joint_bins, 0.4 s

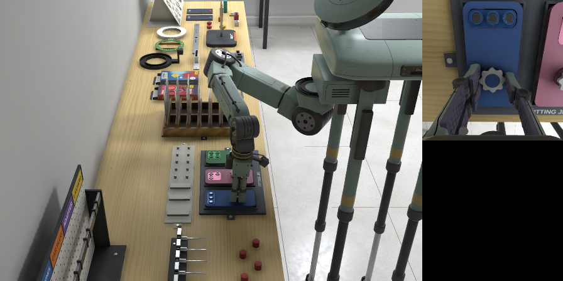R joints 33 106 -81 140 103 -84 107, 478 194 45, 7 0 -100, 1 -100 0, 36. Torso joints 618. Base. Camera 548 1509 1120, 1 -83 -55, -100 0 -1

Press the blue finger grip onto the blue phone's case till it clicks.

129 129 132 128 131 127 127 149 127 128 128 128
